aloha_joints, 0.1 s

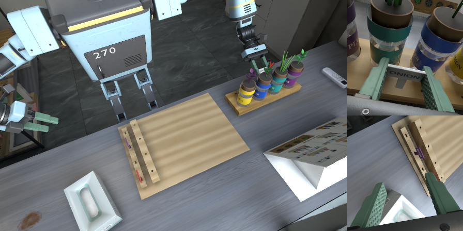R joints 46 75 -10 121 115 -89 54, 367 -313 284, 0 58 -81, 25 79 56, 56. L joints 40 107 -81 103 -97 -34 10, 356 620 114, 88 -4 -47, -4 -100 1, 45. Torso joints 455. Base. Camera 905 -45 841, -55 18 -81, 40 91 -7
[0.695, 1.872, -1.413, 1.803, -1.693, -0.595, 0.168, 0.41, 0.809, 1.310, -0.168, 2.107, 2.008, -1.555, 0.949, 0.51, 0.455, 0.000, 0.000, 0.000]

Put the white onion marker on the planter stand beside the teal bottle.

[0.675, 1.831, -1.372, 1.695, -1.760, -0.567, 0.274, 0.38, 0.808, 1.311, -0.167, 2.107, 2.009, -1.554, 0.947, 0.51, 0.455, 0.000, 0.000, 0.000]
